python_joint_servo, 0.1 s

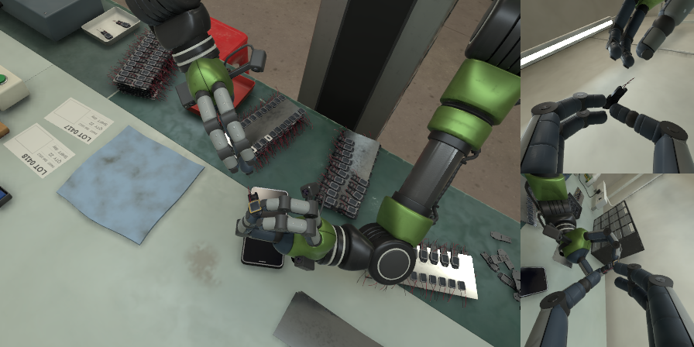R joints -10 -19 114 37 -82 -38, 411 8 239, 49 83 -26, 45 1 89, 18, tips 0 -18 146, 12 17 147, -12 17 146. L joints 2 -2 52 116 -74 -127, 463 66 238, 42 -51 75, 30 -70 -65, 3, tips 0 11 130, 12 -10 131, -12 -7 130. Torso joints 747. Camera 637 151 621, -49 -25 -84, -56 82 9
right.servo_j([-0.175, -0.337, 1.983, 0.654, -1.433, -0.657])
right.gripper.move(0.018)
right.move_thumb(0.000, -0.018, 0.146)
right.move_index(0.012, 0.017, 0.147)
right.move_middle(-0.012, 0.017, 0.146)
left.servo_j([0.035, -0.028, 0.909, 2.031, -1.294, -2.221])
left.gripper.move(0.003)
left.move_thumb(0.000, 0.011, 0.130)
left.move_index(0.012, -0.010, 0.131)
left.move_middle(-0.012, -0.007, 0.130)
torso.move(0.747)

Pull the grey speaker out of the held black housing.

right.servo_j([-0.195, -0.342, 1.968, 0.668, -1.371, -0.566])
right.move_middle(-0.012, 0.018, 0.146)
left.servo_j([-0.006, -0.076, 0.978, 2.045, -1.205, -2.005])
left.gripper.move(0.000)
left.move_thumb(0.000, 0.010, 0.128)
left.move_index(0.012, -0.008, 0.129)
left.move_middle(-0.012, -0.006, 0.130)
